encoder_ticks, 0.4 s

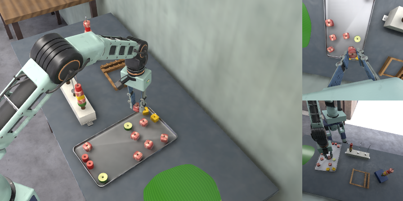R joints 37 49 22 79 -20 56 -1, 570 -237 137, 0 0 -100, 17 99 0, 28. Torso joints 376. Base. Camera -187 -550 1042, 65 22 -73, 33 -95 1
2470,2600,2296,2946,1823,2690,2034,28,376,0,0,2048

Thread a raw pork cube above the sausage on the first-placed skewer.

2397,2498,2287,2996,1876,2734,2203,24,376,0,0,2048
